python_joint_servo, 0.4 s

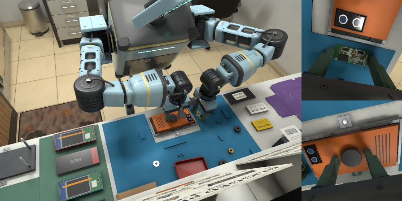R joints 128 14 -94 106 96 -86 88, 423 5 35, 0 0 -100, 6 -100 0, 50. L joints 135 38 -106 122 96 -77 -6, 420 139 12, 0 -1 -100, -100 -3 0, 69. Torso joints 344. Base. Camera 882 -269 770, -60 22 -77, 30 95 4
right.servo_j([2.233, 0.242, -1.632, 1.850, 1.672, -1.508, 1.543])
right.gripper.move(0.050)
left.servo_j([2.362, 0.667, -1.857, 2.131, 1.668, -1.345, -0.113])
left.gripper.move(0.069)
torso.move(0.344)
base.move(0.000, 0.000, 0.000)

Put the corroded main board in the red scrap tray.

right.servo_j([2.288, 0.259, -1.580, 1.848, 1.741, -1.559, 1.528])
left.servo_j([2.394, 0.659, -1.793, 2.096, 1.742, -1.403, -0.096])
left.gripper.move(0.059)
